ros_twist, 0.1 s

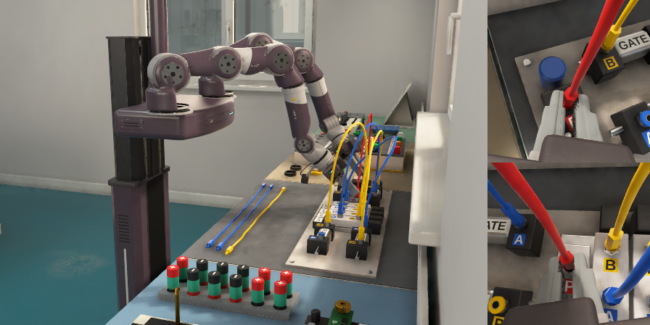R 544 112 77, 68 20 -70, 25 -97 -2, 12. L 545 369 76, 62 -36 -70, -51 -86 0, 12. Base. Camera 715 -1543 559, -30 92 -23, 95 31 0

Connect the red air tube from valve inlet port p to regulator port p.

right_twist: {linear: {x: -0.005, y: 0.004, z: -0.002}, angular: {x: -0.04, y: 0.04, z: -0.01}}
right_gripper: {position: 0.000}
left_twist: {linear: {x: 0.000, y: 0.000, z: 0.000}, angular: {x: 0.01, y: 0.02, z: -0.02}}
left_gripper: {position: 0.000}
cmd_vel: {linear: {x: 0.000, y: 0.000}, angular: {z: 0.00}}
